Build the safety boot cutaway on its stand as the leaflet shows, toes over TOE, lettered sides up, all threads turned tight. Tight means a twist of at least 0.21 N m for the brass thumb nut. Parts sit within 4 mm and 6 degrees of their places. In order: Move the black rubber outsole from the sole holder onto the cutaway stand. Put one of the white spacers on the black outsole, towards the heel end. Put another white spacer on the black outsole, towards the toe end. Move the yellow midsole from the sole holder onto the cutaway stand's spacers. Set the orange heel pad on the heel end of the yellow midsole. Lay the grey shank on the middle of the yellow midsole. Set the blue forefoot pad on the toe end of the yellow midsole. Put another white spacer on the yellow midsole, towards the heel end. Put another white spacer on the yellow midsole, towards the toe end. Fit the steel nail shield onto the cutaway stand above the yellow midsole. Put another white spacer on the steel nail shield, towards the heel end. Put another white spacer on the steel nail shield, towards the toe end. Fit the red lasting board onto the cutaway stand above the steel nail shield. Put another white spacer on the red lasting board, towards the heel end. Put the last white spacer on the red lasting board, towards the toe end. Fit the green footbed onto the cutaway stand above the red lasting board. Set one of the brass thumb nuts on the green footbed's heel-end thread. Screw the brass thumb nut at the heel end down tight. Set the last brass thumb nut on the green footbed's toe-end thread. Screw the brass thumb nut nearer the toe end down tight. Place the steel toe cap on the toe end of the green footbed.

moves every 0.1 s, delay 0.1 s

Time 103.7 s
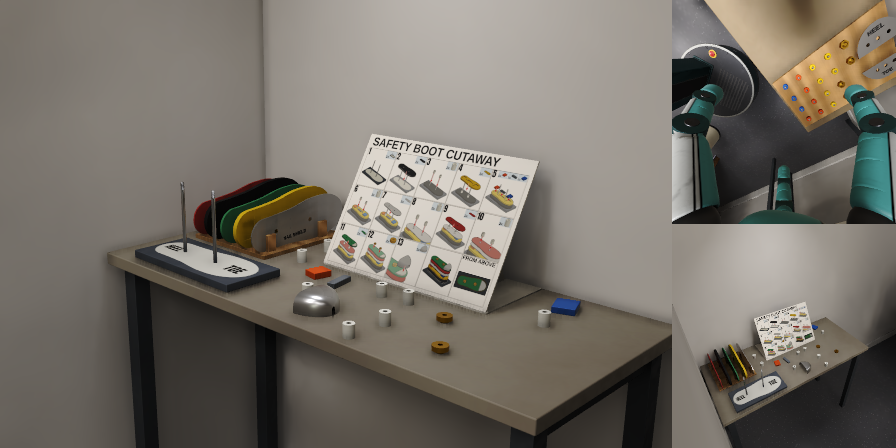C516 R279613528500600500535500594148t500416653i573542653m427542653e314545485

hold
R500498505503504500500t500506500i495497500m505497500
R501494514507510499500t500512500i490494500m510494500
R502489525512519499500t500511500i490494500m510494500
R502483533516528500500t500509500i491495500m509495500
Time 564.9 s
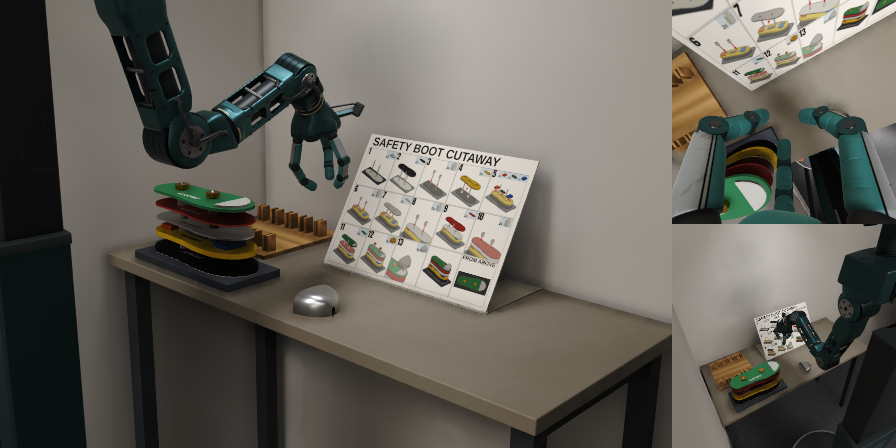C516 R497597675518597514483517403041t500471652i525514652m475515652e438564605

B480499568
B481499564
B484499555
B488500543
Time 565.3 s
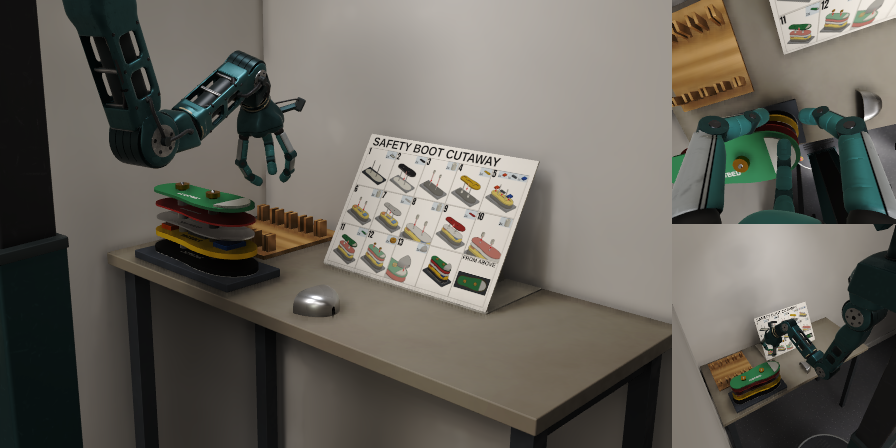C516 R472596683516597517500517401041t500471652i525514652m475515652e426564604

R501501500 B493500528
hold
R503501500
hold
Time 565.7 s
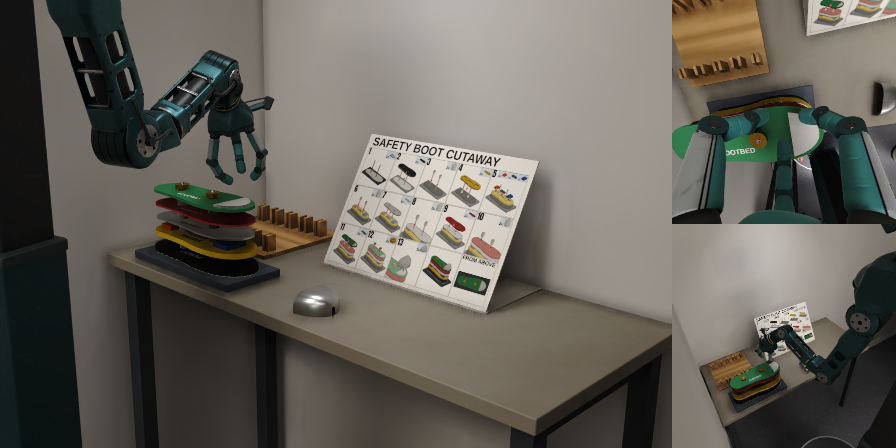C516 R457596686514597519511517402041t500471652i525514652m475515652e421564603

hold
hold
R499499500
hold
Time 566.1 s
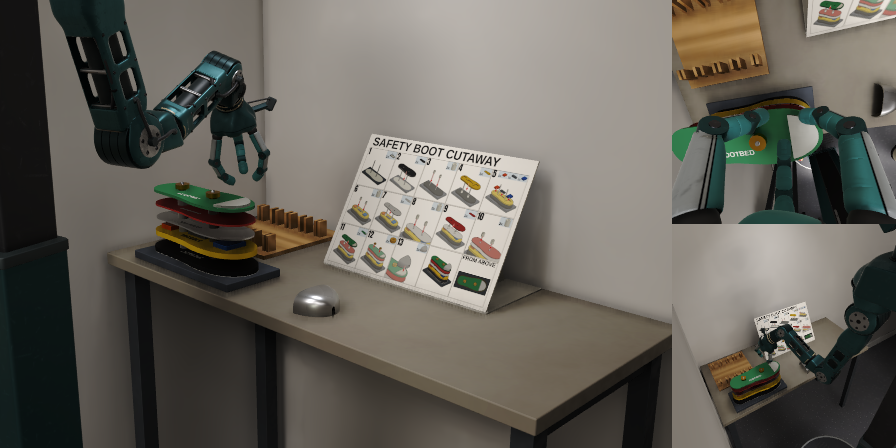C516 R458597686514597518511517402041t500471652i525514652m475515652e421564603

hold
hold
Rt500485500i497498500m487508500
Rt500471502m481511503
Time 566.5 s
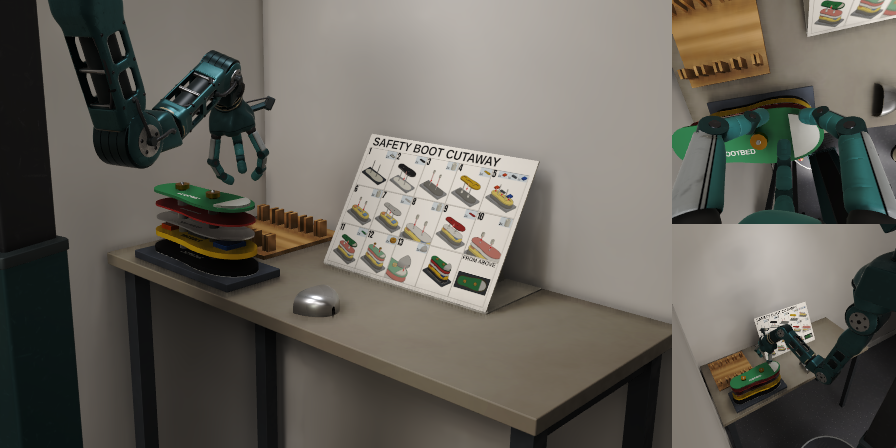C516 R458597686514597519511517402041t500471652i525514652m475515652e421564604

Rt500470501m481511502
Rt500476499m480511500
Rm484509498
Rm488507498
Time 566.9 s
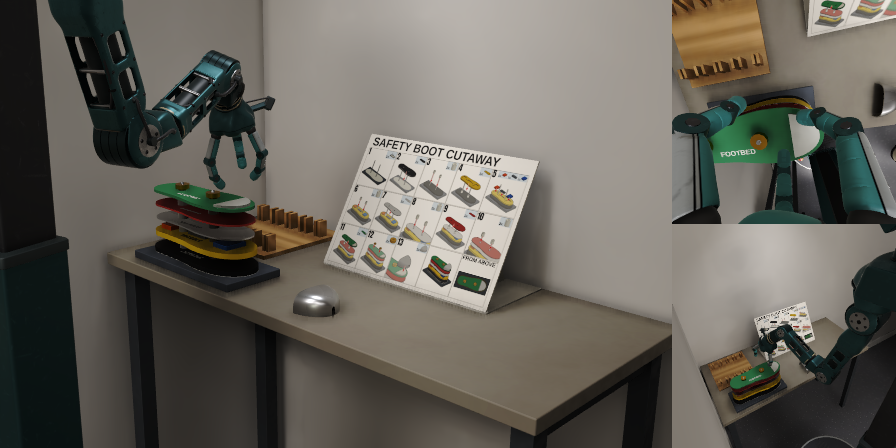C516 R457596686514597519511517402077t500439653i522513652m454527655e421564604

Rt500498500
hold
hold
R507499492499502501500
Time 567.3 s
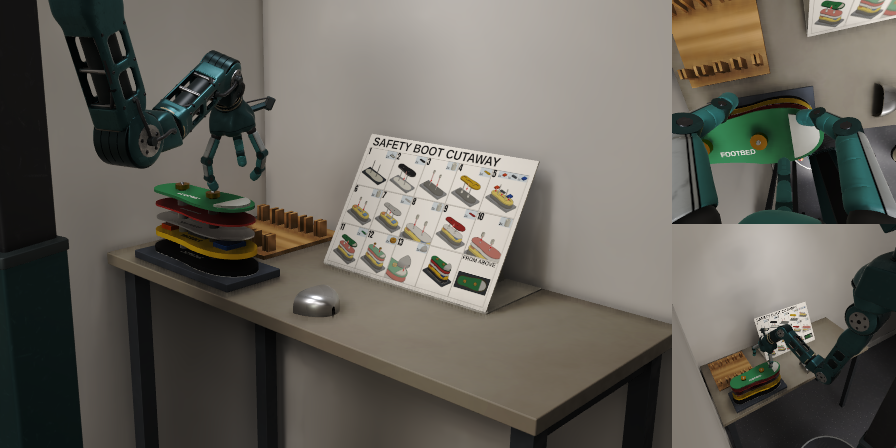C516 R458597686514597519511517402089t500433652i522513652m443533653e421564604

R515499482498503502500
R524502470498505504500
R530506461497507505500
R534514455496508506500
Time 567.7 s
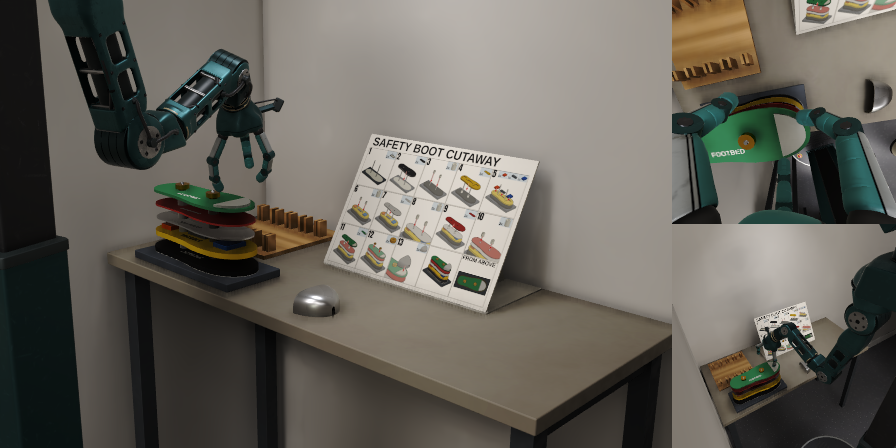C516 R461596682513598517508516402090t500433653i522513652m442533653e422565602

R535522454496509505500
R536529456496509505500
R536532458496509504500
R536533459496510503500
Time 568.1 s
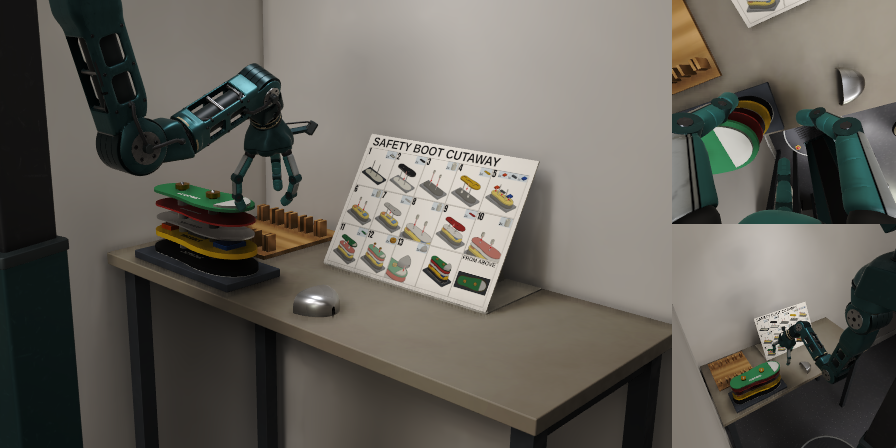C516 R475603663506599511495511401090t500433653i522513652m442533653e424565596

R535533459496511502500
R534533458496511502500
R533532458496510502500
R530532460496509502500
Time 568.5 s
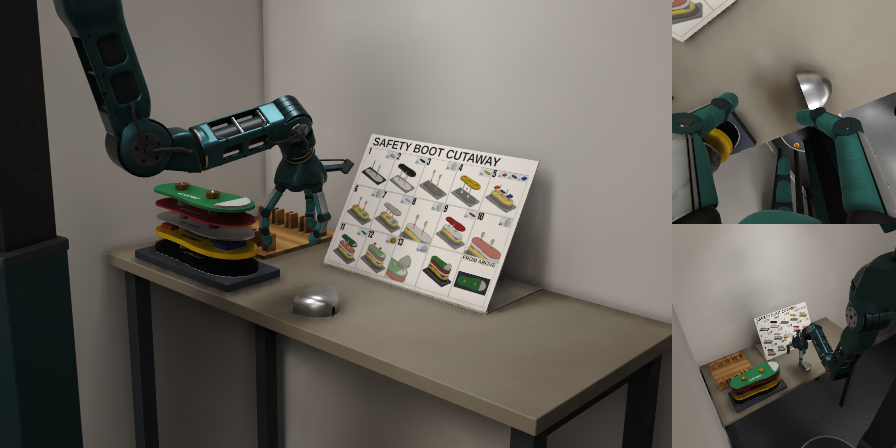C516 R489617646502600505481506402090t500433653i522513652m442533653e428565593

R525531465497508501500
R516527477498506500500
R508521488
R503512496
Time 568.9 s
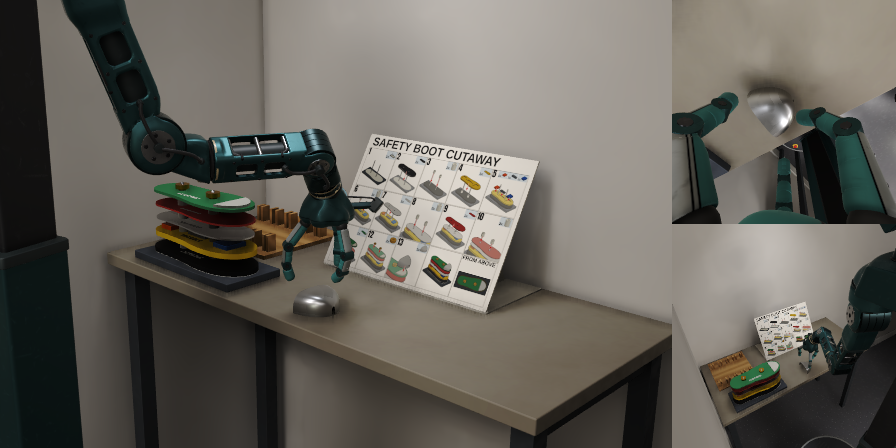C516 R501631630500600501468501405090t500433653i522513652m442533653e434564592

R501505499
hold
hold
R500500500
